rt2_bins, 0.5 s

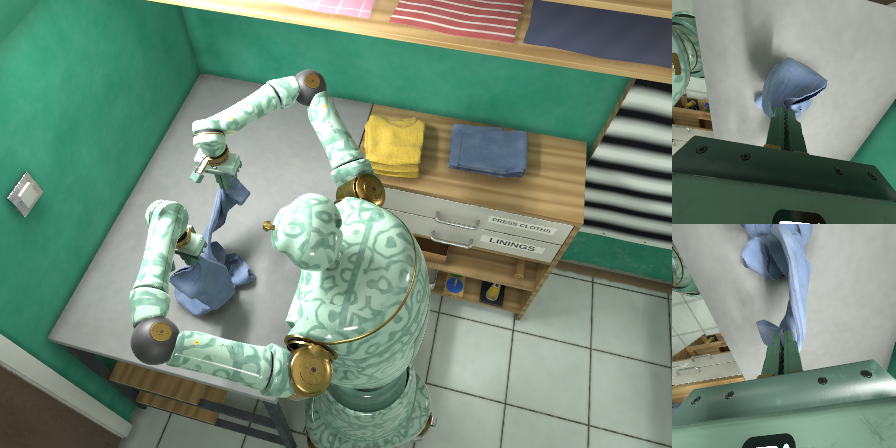R 471 -219 280, 1 1 -100, 100 4 1, 3. L 466 24 273, 0 -3 -100, 100 -3 0, 3. Base. Camera -107 565 1501, 17 -51 -84, -96 -28 -2

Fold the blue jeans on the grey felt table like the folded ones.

0 137 105 142 129 128 123 255 136 115 144 134 129 134 255 128 128 128
